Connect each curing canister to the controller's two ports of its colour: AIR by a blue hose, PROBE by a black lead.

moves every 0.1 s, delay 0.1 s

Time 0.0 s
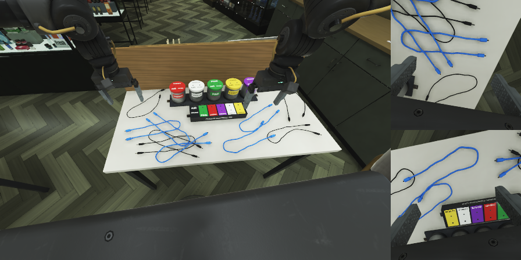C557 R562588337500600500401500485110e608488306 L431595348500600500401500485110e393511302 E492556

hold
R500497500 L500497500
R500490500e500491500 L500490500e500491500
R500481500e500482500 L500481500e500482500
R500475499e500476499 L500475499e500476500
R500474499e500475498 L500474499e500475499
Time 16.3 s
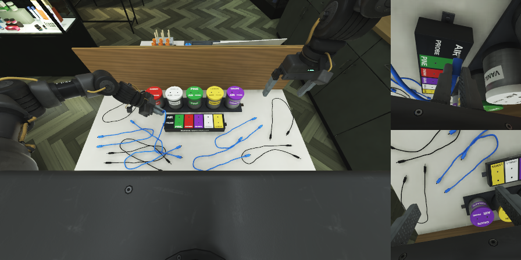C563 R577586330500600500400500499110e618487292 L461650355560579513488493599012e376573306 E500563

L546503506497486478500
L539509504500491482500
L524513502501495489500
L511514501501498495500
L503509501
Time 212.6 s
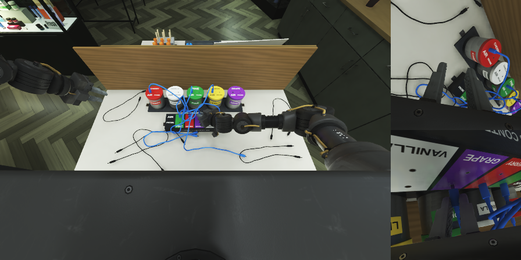C563 R506659358451560562420498439011e605598310 L398613349526586543569452555028e347551268 E500563

R501504499499501499500
hold
hold
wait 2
R501505499499501499500
hold
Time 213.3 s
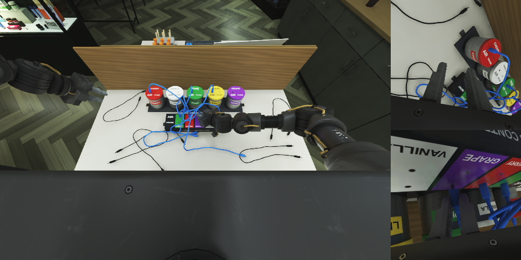C563 R506659358452561563420498440011e604598310 L398613349526586543569452555028e347551268 E500563

R501504498
R499504498
hold
R498504497
R497504497
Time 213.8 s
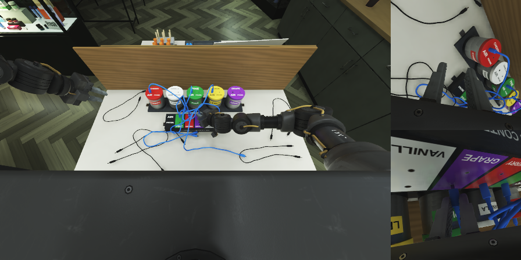C563 R506659358453561564419499441011e603598310 L398613349526586543569452555028e347551268 E500563

R496504497
R494504497
R494504498
R493504498
hold
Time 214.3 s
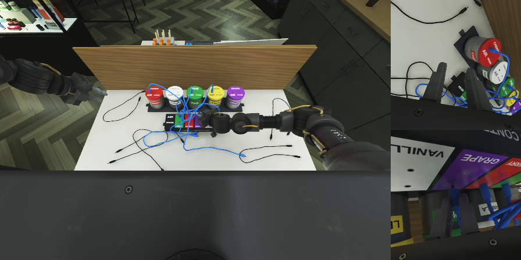C563 R506659359454561564419499442011e602599311 L398612349525586543569452555028e346551268 E500563

R494503499499500501500
R496503499499501501500
R498503499499502501500
R500503499499502501500
R501503499499502501500
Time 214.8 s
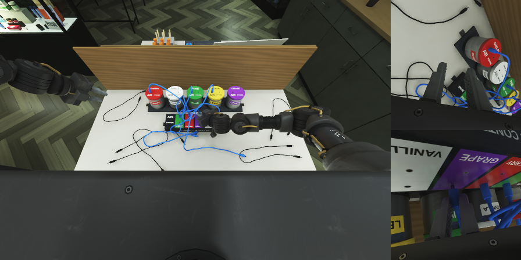C563 R506659358456561565417499444011e603599310 L398613349526586543569452555028e347551268 E500563

R502503499
R502503499
R502504499
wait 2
R502505500
R502505501
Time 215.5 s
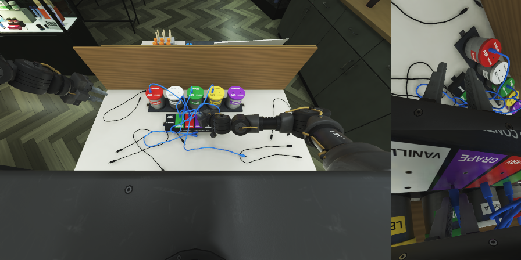C563 R507659359455561566417498445011e603600309 L398613349526586543569452555028e347551268 E500563

hold
R502505502
R503505503
R504504504
R504504505
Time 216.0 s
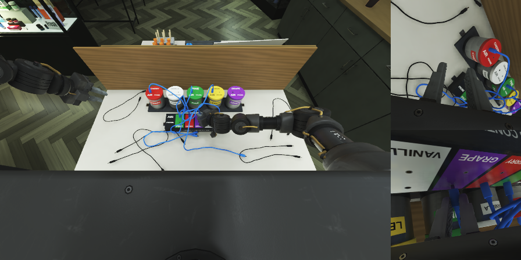C563 R507659359455561565417497444011e603599310 L398613349526586543569452555028e347551268 E500563

R505505506
R506504506
R507504506
hold
R506505504499501499500
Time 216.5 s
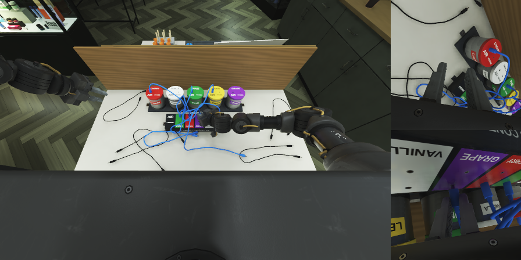C563 R507660359454561564417496444011e604599310 L398613349526586543569452555028e347551268 E500563

R504506502498501499500
R503506501497501499500
R503507500497500499500
R502508499497500499500
R502508499498500499500
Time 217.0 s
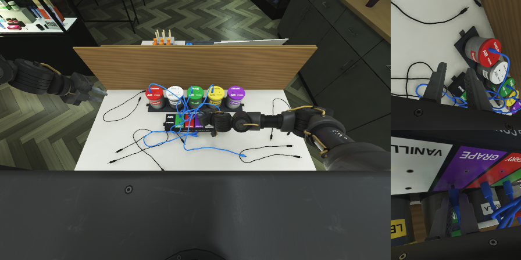C563 R507660359453563562417493444011e604599310 L398613349526586543569452555028e347551268 E500563

R502507499498500499500
R502506499
hold
R502505499
hold
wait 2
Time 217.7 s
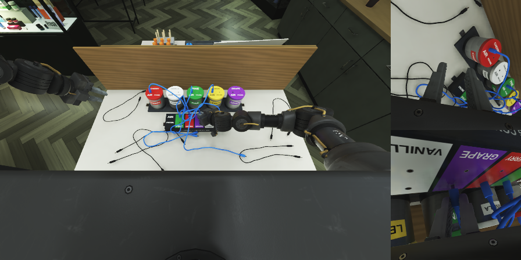C563 R507660359453563562417493444011e604599310 L398613349526586543569452555028e347551268 E500563

R502504499
R503503499
R505502499
R506501498
hold
R507503497
R507504497
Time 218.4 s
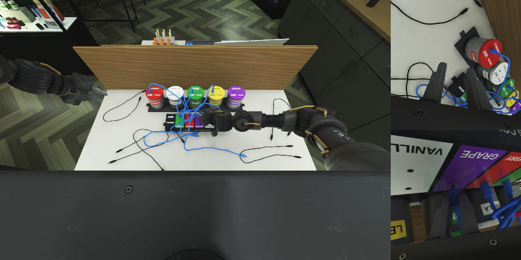C563 R507659359452563561418492444011e605599309 L398613349526586543569452555028e347551268 E500563

R507506497
R506507497
R505507498
R503506498498499497500
R502506499
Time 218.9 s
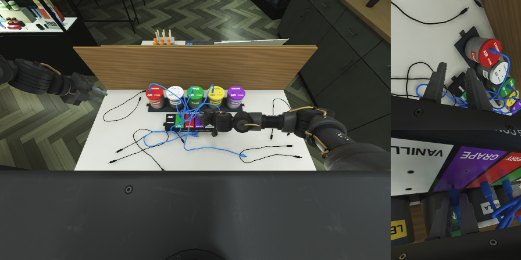C563 R507660359452562562418492444011e605599309 L398613349526586543569452555028e347551268 E500563

R501506499498498498500
R500506499
hold
R500505499
hold
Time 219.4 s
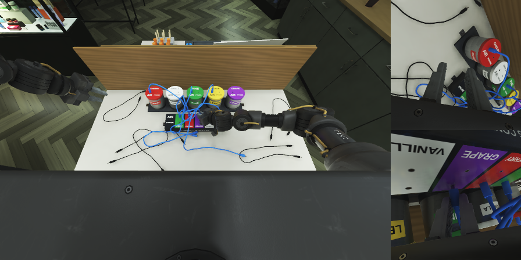C563 R506660359451563560419493442011e604598310 L398613349526586543569452555028e347551268 E500563

R501504498
hold
R501504497
R501504496
R500504495
R500504494
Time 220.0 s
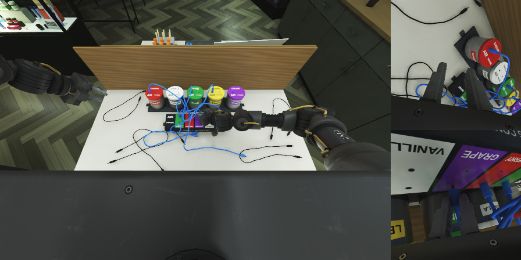C563 R507660359452563561419493442011e605599309 L398613349526586543569452555028e347551268 E500563

R500504493
R500504491
R499504490
R498504490
R498505491497499499500
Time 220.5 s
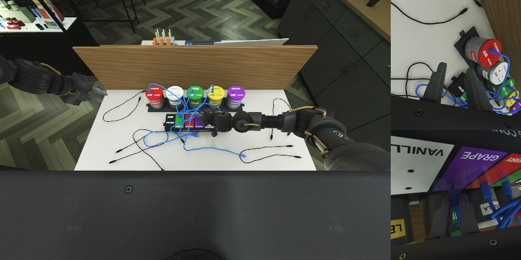C563 R507660358452562562418494443011e605599308 L398613348526586543569452555028e347551267 E500563

R498505493497500499500
R498505495497501500500
R499505497
R499505498
R500505499
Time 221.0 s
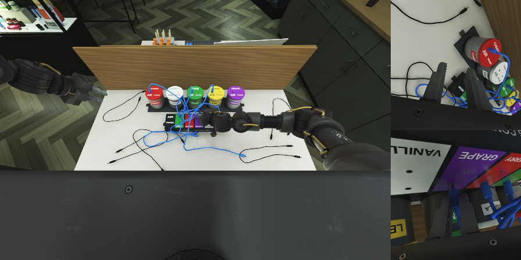C563 R506660359454563562417494445011e604600309 L398613349526586543569452555028e347551268 E500563

R501505500
hold
R501504500
hold
hold
R499504500
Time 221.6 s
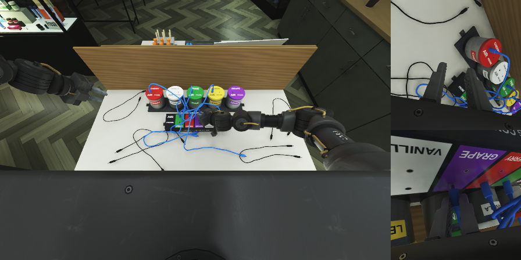C563 R507660359453563561417493444011e604599309 L398613349526586543569452555028e347551268 E500563

R499504499
R498504500
R497504500
R496504500
R495504500
R494504501
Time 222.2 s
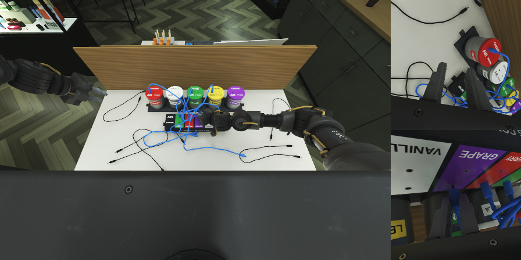C563 R506660359454564562417494445011e603599310 L398612349526586543569452555028e347551268 E500563

R493504502
R492504502
R494503502
R496503501
R497503500
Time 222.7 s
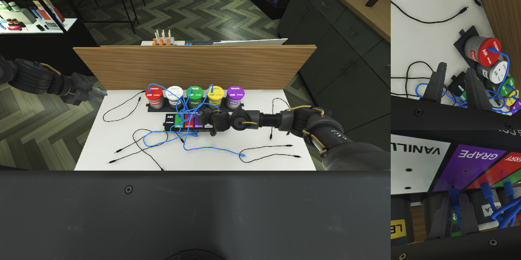C563 R506660359454565561417494445011e602599310 L398612349525586543569452555028e346551268 E500563

R497503500500499501500
hold
R497503500
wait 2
R498499500
R497498500
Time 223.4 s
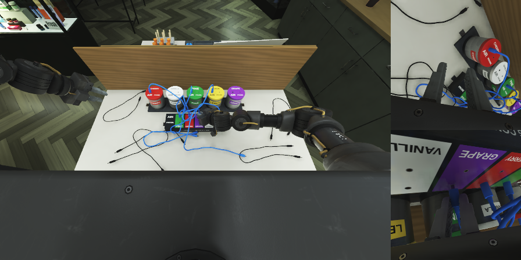C563 R506660359454564561417494444011e603599310 L398612349526586543569452555028e347551268 E500563

R497497500
R497495500
hold
hold
R497494499505498501500
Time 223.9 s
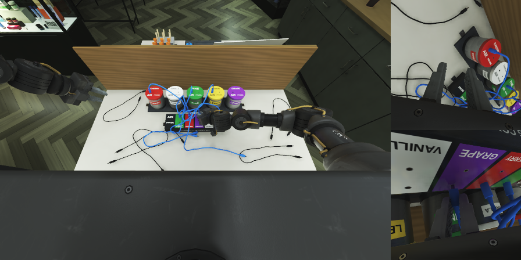C563 R506660359454565561417494444011e603599309 L398613348526586543569452555028e347551268 E500563

R496494499509496501500
R497496499
R498499500503498501500
R500505500
R500506500
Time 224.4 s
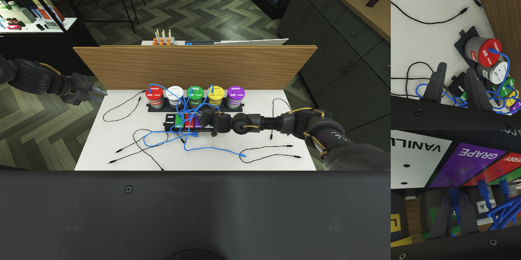C563 R506659359451560564420498440011e604601308 L398613349526586543569452555028e347551268 E500563

R501506500
R501508500
R501509500
hold
hold
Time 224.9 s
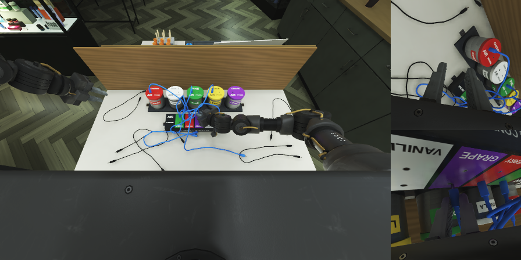C563 R505659359450558564420498440011e604601308 L398613349526586543569452555028e347551269 E500563

R501511500
R501513500
R501514500
R500516500
hold
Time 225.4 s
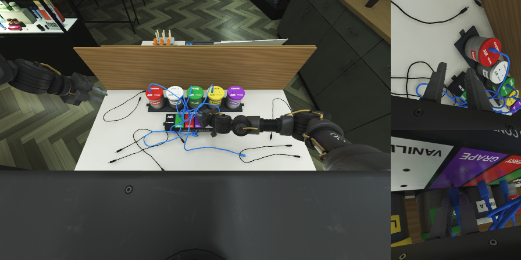C563 R505659360450557565420498440011e604602308 L398612349526586544569452555028e347551269 E500563

hold
hold
R500514500
R501511500
R501508499
R502507499
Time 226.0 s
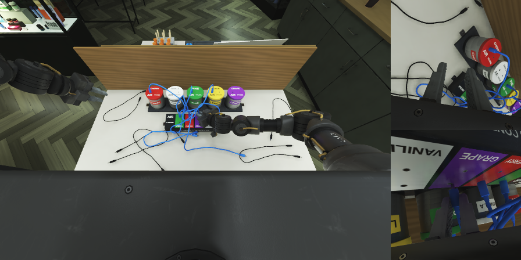C563 R505659359450558565420498440011e604602308 L398613349526586543569452555028e347551268 E500563

R502506499
R502505499499501499500
R501504499
R502504499
hold
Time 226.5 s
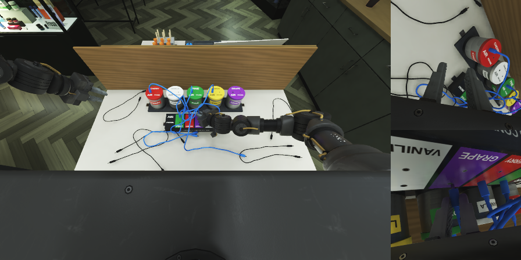C563 R506659359451558565419498441011e604602307 L398613349526586543569452555028e347551268 E500563

hold
R503505499
hold
R504505497
R503505497
hold
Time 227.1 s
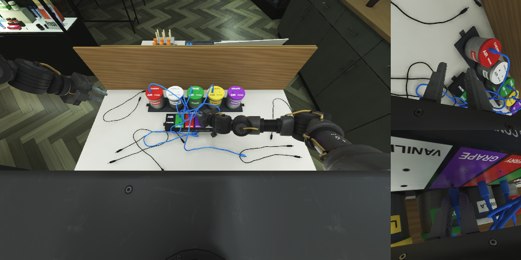C563 R506659359451558565419498441011e605602307 L398613349526586543569452555028e347551268 E500563

R500505498
R499504499
R498504499
R497504500
R497505501
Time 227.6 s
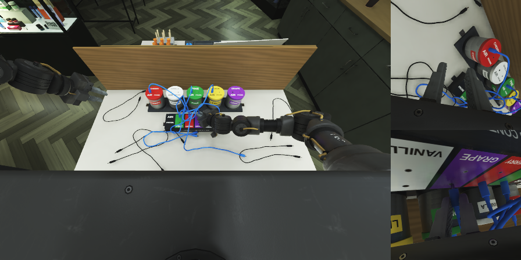C563 R506659359452558565419498441011e604602307 L398613349526586543569452555028e347551268 E500563

R496504502
hold
R496504503 L498501501
R496504504
R497503504
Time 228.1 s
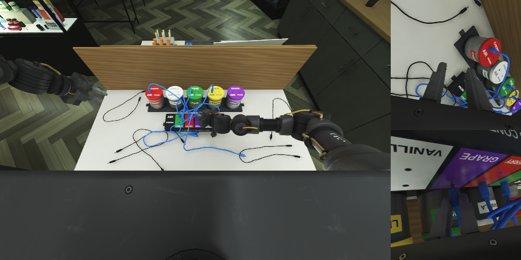C563 R505659359452559565419498441011e603602308 L398612349525586543569452555028e346551268 E500563

R498503503
R500503502500501500500
R501503501500502500500 L500501502
R502503500500502500500
R503503500500502500500
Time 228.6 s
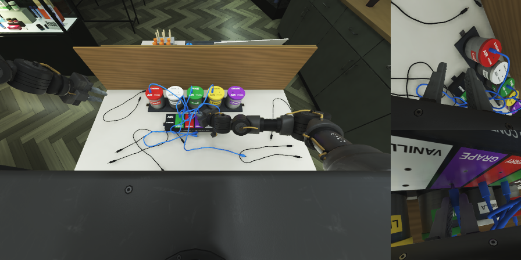C563 R506659359453559565418498442011e604602307 L398613349526586543569452555028e347551268 E500563

R503503499
hold
R501503500
R501504500499501499500
hold
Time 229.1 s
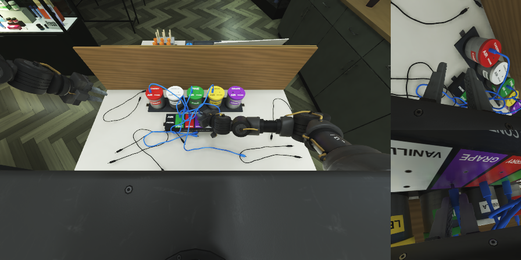C563 R506659359453559566418498444011e604603307 L398612349526586543569452555028e347551268 E500563

R502505500
R502506500
R502506500499501499500
R502507500498501499500
R501508499497501498500
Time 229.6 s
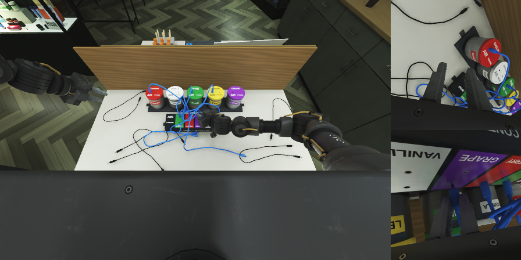C563 R506659359454559567417498445011e604603307 L398612349526586543569452555028e347551268 E500563

R501508499497500498500
R501509499497500498500
R502509499497500499500
R502508499
R501506499
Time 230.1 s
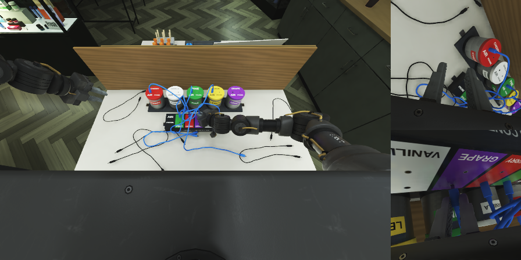C563 R506660359454560565417497445011e604603307 L398613349526586543569452555028e347551268 E500563

hold
R501505499
hold
R501504499
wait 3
R500505499
R501504499
R502504500
R502505499
hold
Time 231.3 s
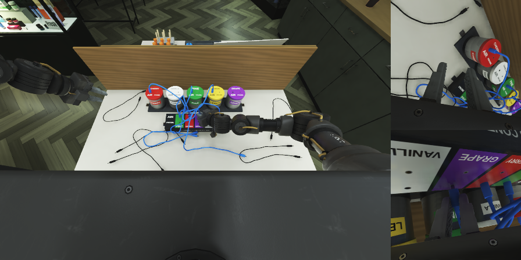C563 R507660359455561565417497445011e604603307 L398613349526586543569452555028e347551268 E500563

R502504498
hold
R501505497
hold
R500505498
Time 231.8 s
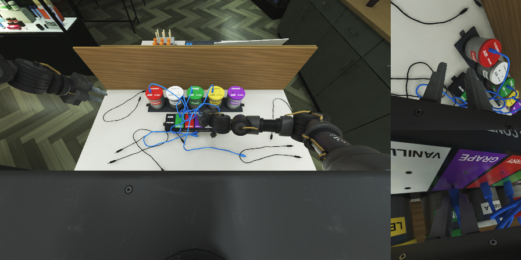C563 R506660359455561565416497445011e604603307 L398613349526586543569452555028e347551268 E500563

hold
R499505498
R499504499
R500505500
hold
R500504501
hold
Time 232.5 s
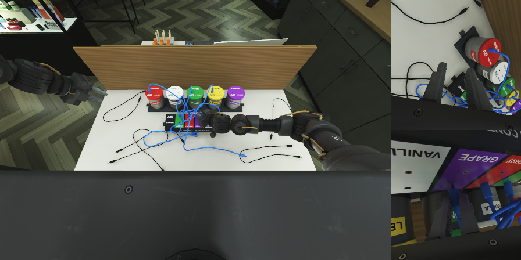C563 R506660359455561565417497445011e603603307 L398612349526586543569452555028e347551268 E500563

R501504501
R502504501
R503504501
hold
hold
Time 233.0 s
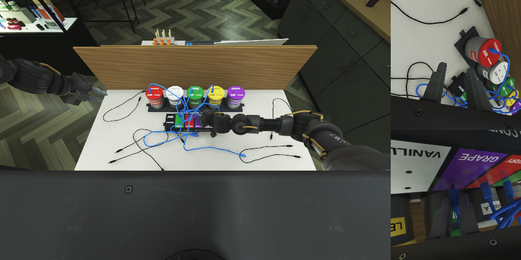C563 R507660359454561565417496445011e604603307 L398613349526586543569452555028e347551268 E500563

R504504500
R504505499
R504505498
hold
R504504497
R503505496
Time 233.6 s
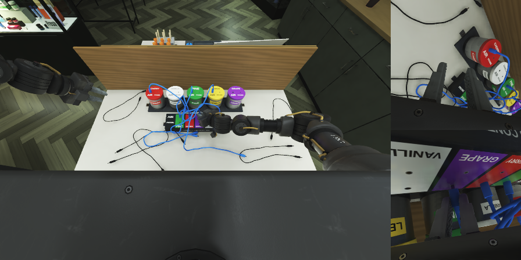C563 R507660359454560565417496445011e605603306 L398613349526586543569452555028e347551268 E500563

hold
R502505495
R501505495
hold
R500505495
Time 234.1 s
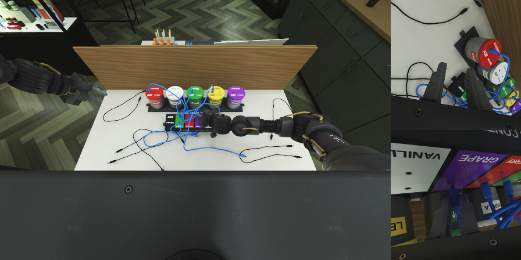C563 R507660358455560566416497445011e604603306 L398613349526586543569452555028e347551268 E500563

R499505495
R498505495
R498505496
R497505497
hold
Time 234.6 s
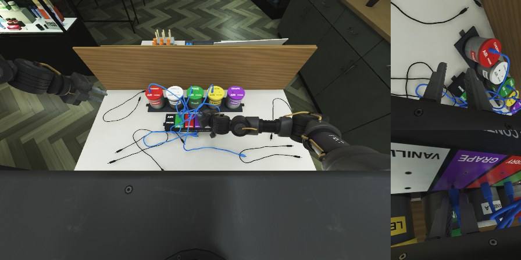C563 R506660359456561566416498446011e603603306 L398613349526586543569452555028e347551268 E500563

R496504498
R496504499
R496504500
R496504501
R497504502
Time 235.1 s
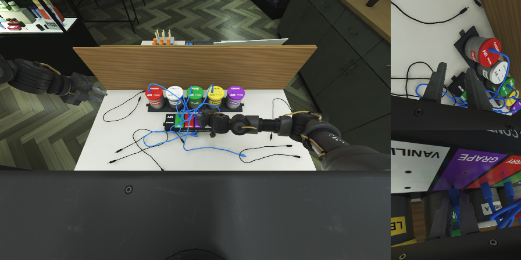C563 R506660359456562565416498445011e602603307 L398612349526586543569452555028e347551268 E500563

hold
R498504503
R498504504
R499503504
R500503504
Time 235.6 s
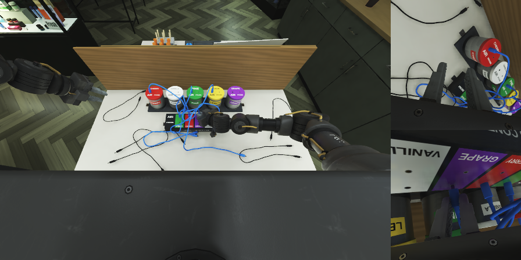C563 R506660359455562564417497445011e603603307 L398612349526586543569452555028e347551268 E500563

R501503504
R502504503500501500500
R502503501
R503503500
R503504499500501499500
